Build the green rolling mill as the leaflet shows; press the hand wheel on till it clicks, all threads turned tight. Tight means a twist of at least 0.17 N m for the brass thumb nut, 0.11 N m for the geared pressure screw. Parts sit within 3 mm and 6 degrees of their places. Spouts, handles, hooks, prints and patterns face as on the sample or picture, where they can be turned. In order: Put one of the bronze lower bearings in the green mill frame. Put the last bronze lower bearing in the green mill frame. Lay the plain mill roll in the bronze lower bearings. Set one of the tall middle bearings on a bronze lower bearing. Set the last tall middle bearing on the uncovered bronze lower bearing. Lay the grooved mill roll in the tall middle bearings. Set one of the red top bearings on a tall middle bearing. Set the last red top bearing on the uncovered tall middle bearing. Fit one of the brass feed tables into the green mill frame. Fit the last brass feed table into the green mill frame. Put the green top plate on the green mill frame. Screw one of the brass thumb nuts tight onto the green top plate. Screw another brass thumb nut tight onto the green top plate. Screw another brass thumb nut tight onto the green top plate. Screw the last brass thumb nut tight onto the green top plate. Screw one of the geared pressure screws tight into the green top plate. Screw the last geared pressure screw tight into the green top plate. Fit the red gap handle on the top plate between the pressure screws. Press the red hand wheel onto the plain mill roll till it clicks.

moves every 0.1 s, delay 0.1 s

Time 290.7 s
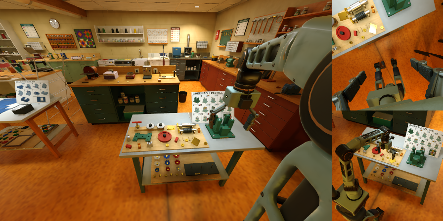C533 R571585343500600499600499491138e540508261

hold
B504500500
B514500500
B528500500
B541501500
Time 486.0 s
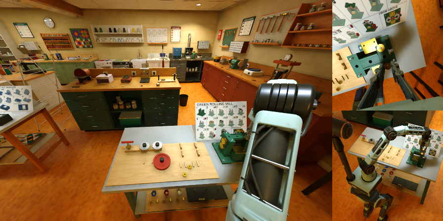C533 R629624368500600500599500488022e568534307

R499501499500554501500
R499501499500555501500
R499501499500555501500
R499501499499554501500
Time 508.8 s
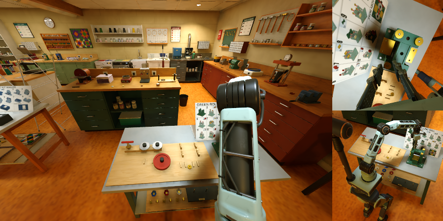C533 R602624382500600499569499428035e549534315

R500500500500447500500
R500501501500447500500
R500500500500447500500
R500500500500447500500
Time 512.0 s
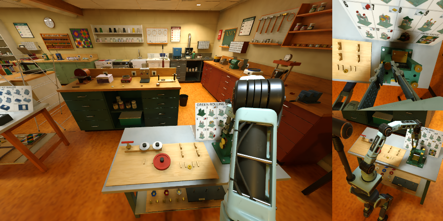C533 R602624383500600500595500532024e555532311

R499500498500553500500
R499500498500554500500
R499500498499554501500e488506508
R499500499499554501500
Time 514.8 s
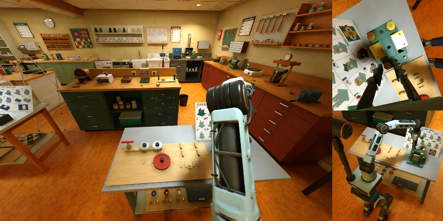C533 R602624382500600499496499400035e545537318

R500499500500446500500
R500499500500447500500
R500499501500447500500e508496495
R500500500500446500500
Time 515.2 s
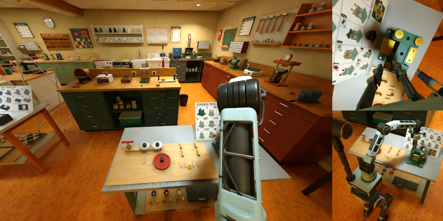C533 R602624382500600499570499428035e550534314

R500501500500447500500
R500500500500446500500
R500499500500446501500
R500500500500447500500
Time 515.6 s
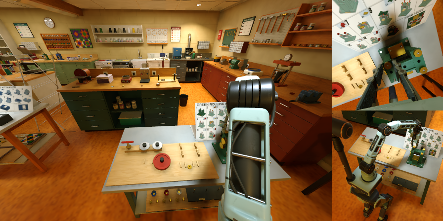C533 R602624383500600499600500502035e554533312

R500500500500447500500
R499500500500446500500e507498496
R500500500500446500500
R500500500500448500500
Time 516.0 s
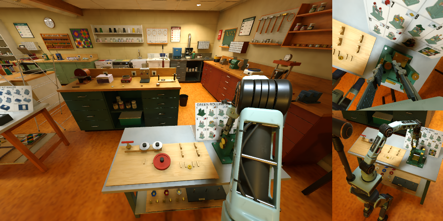C533 R602624383500600499567501574035e558532310

R500500500500449500500
R500500500500453500500
R500500500500460500500
R500500500500471501500
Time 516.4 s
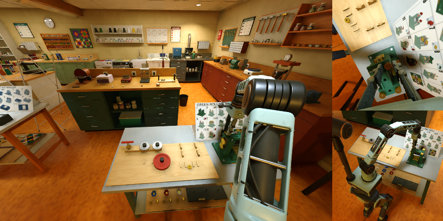C533 R602624383500600499497501600035e562531308

R500500500500481501481
R501500499500490500500
hold
R499500500
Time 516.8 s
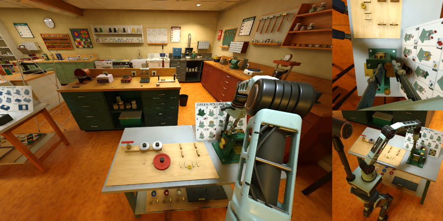C533 R602624382500600499466501594027e564531307

R500500500500500500500
hold
hold
R500500500500500500504
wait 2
R500500500500514500490
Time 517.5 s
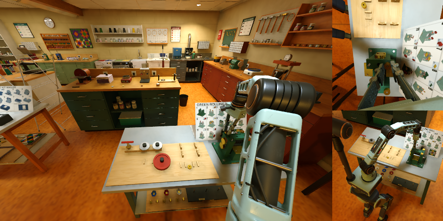C533 R602624383500600499465501594023e564531307

R500500500500529500500
R500500500500541500500
R500500500500550500500
R500500500500554500500e486501506
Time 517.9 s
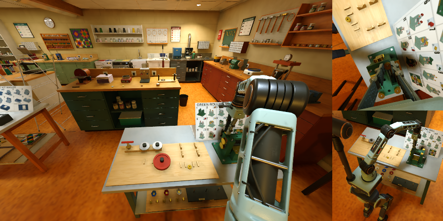C533 R602624383500600499513501599022e562531308

R500500499500554500500
R500500499499554500500
R500500499499554500500
R500500499499553500500
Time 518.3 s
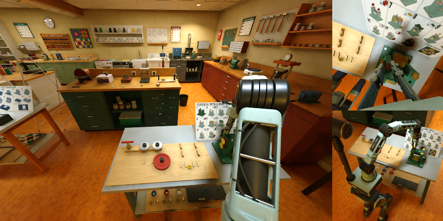C533 R602624383500600500576500565022e557532310

R499500499499555500500
R499500499499555500500
R499500499499555500500
R499500499500554500500
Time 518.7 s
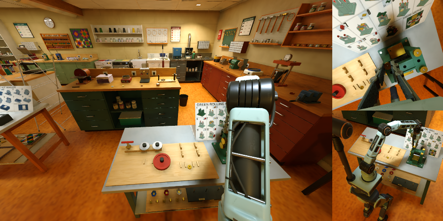C533 R602624383500600500598500479022e553533312

R499500499500554500500e487505508
R499500499499555501500
R499500499499554501500
R498500499500555500500
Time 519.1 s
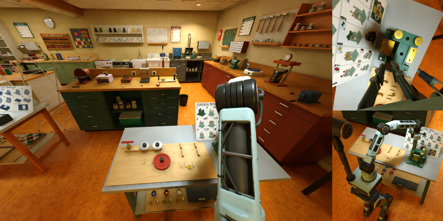C533 R602624383500600499550500413022e548535315

R498500499500554500500
R498500499499553500500
R499500500499553501500
R499500500500548501500e490509508
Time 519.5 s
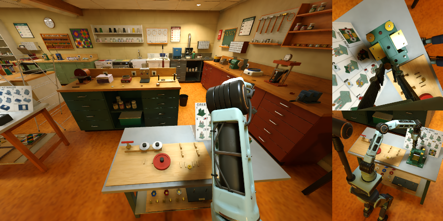C533 R602624382500600500481500402022e544537318

R499500500500539500500
R499500500499533500500
R499500500500528500500
R499500500500525500500
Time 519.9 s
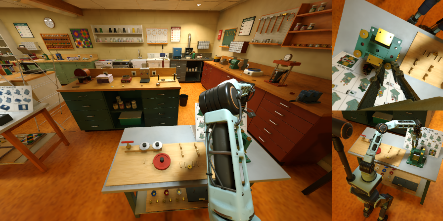C533 R602624382500600499423500436022e541540321

R499500500500525500500
R499500500500525500500
R499500500500525500500
R499500501500525500500
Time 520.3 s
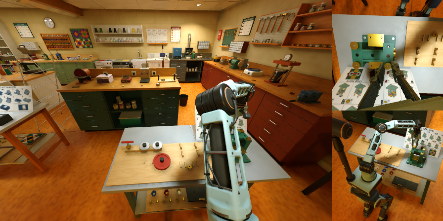C533 R602624382500600500405500469022e539542322

R499500501500525500500
R500500501500525500500
R500500501500524500500
R500500500500500500500
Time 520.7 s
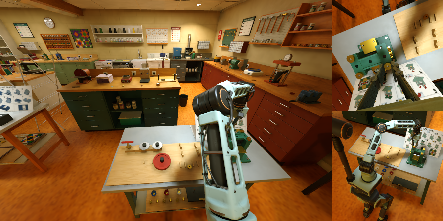C533 R602624383500600499400500506022e537543324

hold
hold
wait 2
R500500500500499500510
hold
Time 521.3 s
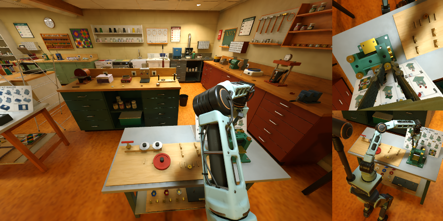C533 R602624382500600500400500503022e537543323

hold
hold
hold
R500496500
R499490499
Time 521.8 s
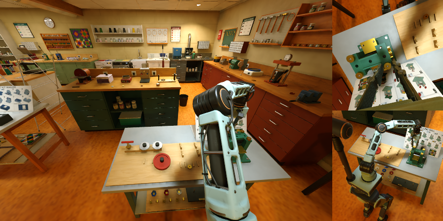C533 R602624382500600500400500502033e537543323

R494486496500495500500
R486485492500489500504
R476493487500482500500
R468507482500476500500
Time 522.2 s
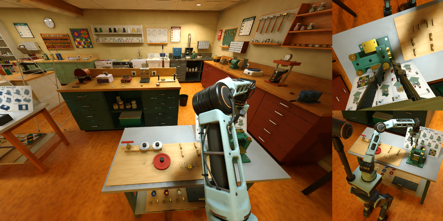C533 R600620381500600500400500497033e535539320

R462518479500471500500
R461523478499470500500
R461526477499470500500
R460527477500470500500e484485477
